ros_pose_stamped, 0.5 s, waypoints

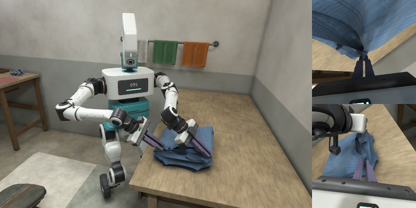R 587 -22 881, 22 72 -66, 51 -66 -55, 11. L 718 153 879, 43 59 -68, -46 79 39, 8. Base. Camera 1290 -410 1432, -83 42 -38, 44 90 3
right_pose: {position: {x: 0.5868, y: -0.0222, z: 0.8806}, orientation: {x: -0.886, y: -0.206, z: -0.207, w: 0.360}}
right_gripper: {position: 0.0108}
left_pose: {position: {x: 0.7181, y: 0.1533, z: 0.8792}, orientation: {x: -0.169, y: 0.902, z: 0.273, w: 0.289}}
left_gripper: {position: 0.0075}
base: {forward: 0.0000, left: 0.0000, turn_left: 0.000}

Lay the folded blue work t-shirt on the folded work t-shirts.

right_pose: {position: {x: 0.6034, y: -0.0375, z: 0.8845}, orientation: {x: -0.897, y: -0.198, z: -0.224, w: 0.326}}
right_gripper: {position: 0.0238}
left_pose: {position: {x: 0.7340, y: 0.1340, z: 0.8815}, orientation: {x: -0.162, y: 0.909, z: 0.226, w: 0.310}}
left_gripper: {position: 0.0258}
